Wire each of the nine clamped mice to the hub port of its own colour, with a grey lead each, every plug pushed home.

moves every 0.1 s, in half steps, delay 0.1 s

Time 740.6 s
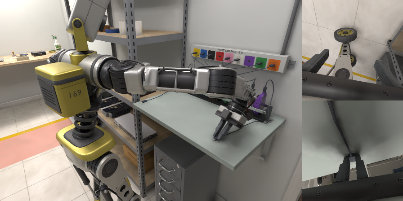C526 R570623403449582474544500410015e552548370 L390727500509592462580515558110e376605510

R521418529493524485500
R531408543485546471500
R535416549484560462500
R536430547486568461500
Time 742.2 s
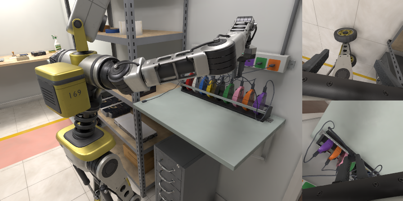C526 R599565443517597519402516507015e550529375 L390727500509592462580515558110e376605510

R542470566538576490500e502490524
R545478570541574494500e502488530
R555484577542566496500
R564490581539556497500
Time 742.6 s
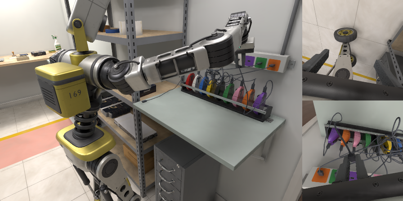C526 R609559458537588531423511563015e551526383 L390727500509592463580515558110e376605510

R561500567526536499500
R549508546511514500500
R529506521503504499500
hold
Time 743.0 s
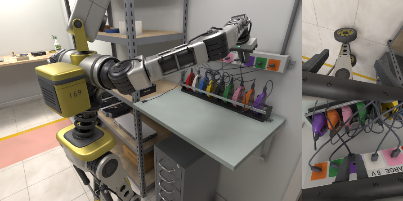C526 R621559471544583535438500579015e552527396 L390727500509592462580515558110e376605510

hold
hold
R505500504
R510500508
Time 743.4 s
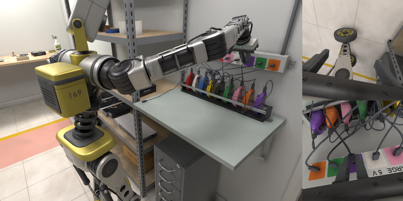C526 R621559471545582535439500579015e552527397 L390727500509592463580515558110e376605510

R510500508
R509500505
R509500505
R506500506
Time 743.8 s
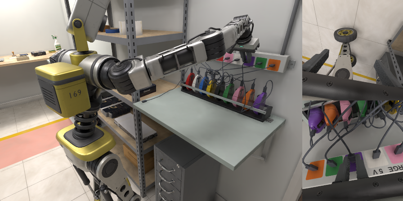C526 R623559472545582535439500579015e552528400 L390727500509592463580515558110e376605510

R505500504
hold
hold
R510500508503500497500
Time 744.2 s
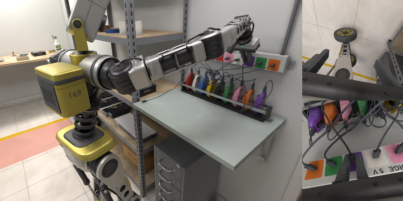C526 R623559473544583535439500579015e551528401 L390727500509592463580515558110e376605510

R517500512
R521500514503500497500
R522500515504500495500
R519500513505500493500
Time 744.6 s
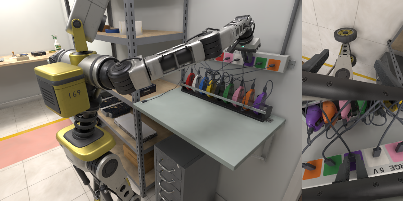C526 R625559474544583535438499579015e551528405 L390727500510592463580515558110e376605510

R521500514
hold
hold
R516500510504500495500
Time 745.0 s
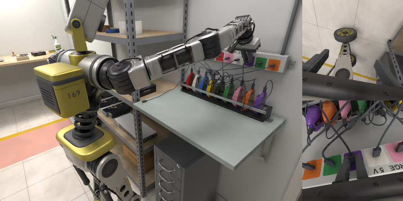C526 R625559474544583535438500579015e551528405 L390727500510592463580515558110e376605510

R511500506
R506500502501500496500
R501500498500500500511
hold
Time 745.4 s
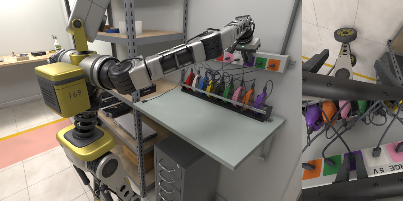C526 R625559474544583535438499579026e552528403 L390727500509592463580515558110e376605510

hold
hold
hold
hold
R482476491500500500504
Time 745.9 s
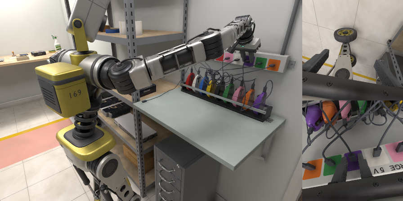C526 R625559474544582535438500579026e552528403 L390727500509592463580515558110e376605510

R459456485500496500500e495472456
R424464494501484498500e496476435
R392486510501468498500e498494425
R377508523500446500500e500512434
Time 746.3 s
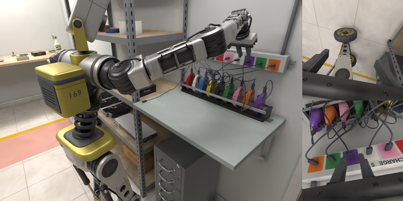C526 R609553473541582541429500571030e551524390 L390727500509592462580515558110e376605510

R373522533502426501500e503524450
R371530538502416501500e505528468
R371534538502414501500e506526483
R374538537504412501500e507526498
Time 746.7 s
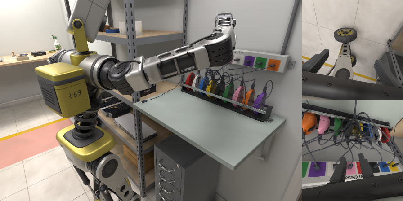C526 R581558480512581557402500520030e552529382 L390727500509592463580515558110e376605510

R376544536504412501500e508524513
R380550533504412501500
R381558529504412501500
R385566524501412503500
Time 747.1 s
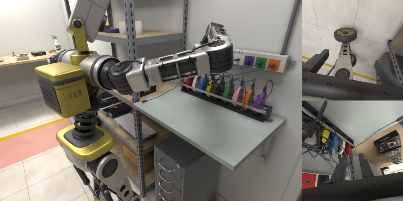C526 R558568486478580556407500463030e554535387 L390727500509592463580515558110e376605510

R387570523501414503500
R390572522503414503500e502530577
R391574520503414503500e494528592
R391574520501414503500
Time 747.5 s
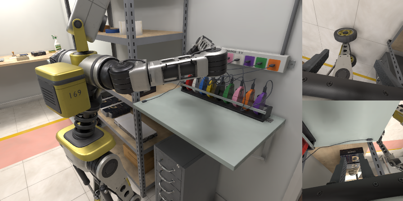C526 R530585491444578527457500410030e554542405 L390727500509592463580515558110e376605510

R391572520501416503500
R393572519501418503500
R396574517501420503500e446536621
R400576519501434503500
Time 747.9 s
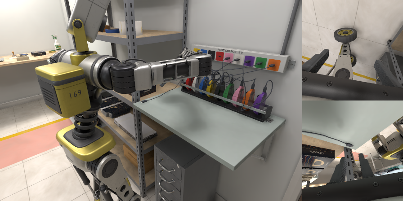C526 R509599495437577493511500401030e545551430 L390727500509592463580515558110e376605510

R406576519500452500500
R427566514500472500500
R450550509
R475528506
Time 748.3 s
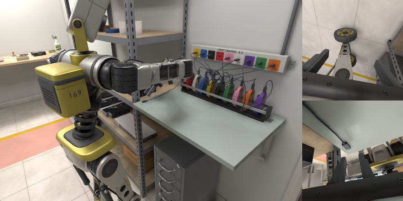C526 R491614498441576473542500409030e535560443 L390727500509592462580515558110e376605510

R491510501
hold
R502500501
hold
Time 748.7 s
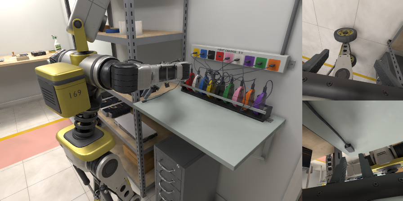C526 R489617498441576473541500409030e535560443 L390727500509592463580515558110e376605510

R500500500500498500500
R499512502
R501524504e492508505
R501530503e492510505
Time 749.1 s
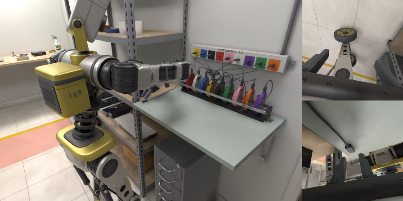C526 R489619499442577473542500409030e533561444 L390727500509592463580515558110e376605510

R501528503e492512504
R500518500e497508501
R500506500
hold
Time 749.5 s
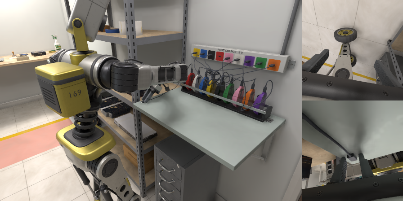C526 R489623499441576473542500409030e533563445 L390727500509592463580515558110e376605510

hold
R500502500500500500470
hold
hold
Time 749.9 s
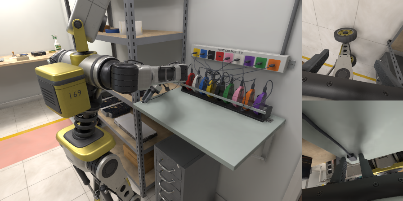C526 R489623499441576473542500409015e533563445 L390727500509592463580515558110e376605510

hold
hold
hold
R508476501
R521446501500504500500
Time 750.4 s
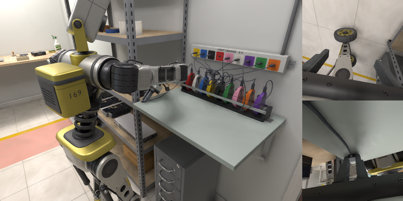C526 R490621499441576473542500409015e533562445 L390727500509592462580515558110e376605510

R544418503500522500500
R563408502500540500500e552448444
R576414502500560500500e561448420
R578424503500576500500e562458406
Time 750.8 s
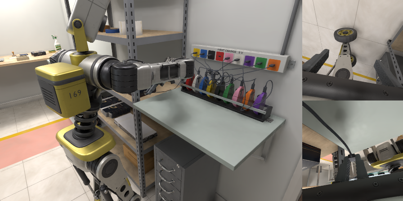C526 R502603500437577491514500401015e543552433 L390727500509592462580515558110e376605510

R580430503499582502500e551462401
R579432505499582502500e539464406
R579436505500582500500e528462406
R580434503500582500500e518456415
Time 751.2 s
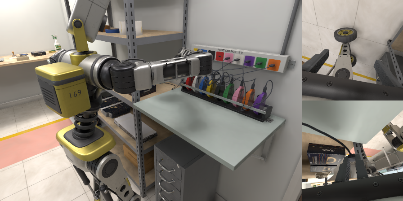C526 R520588501443576530453500412015e553544412 L390727500509592462580515558110e376605510

R582434504500582500500e509454422
R582434504500582500500e502454437
R582436504499582502500e496452447
R585438501499582502500e491448461
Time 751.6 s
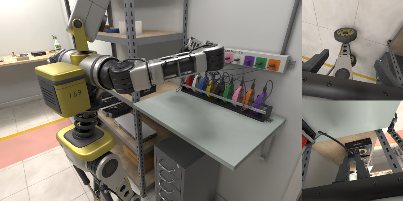C526 R538574502471576558410500456015e553534398 L390727500509592462580515558110e376605510

R588446498500582500500e488448470
R591452495500582500500e485450484
R596460492500584500500e482452496
R600468489500584500500
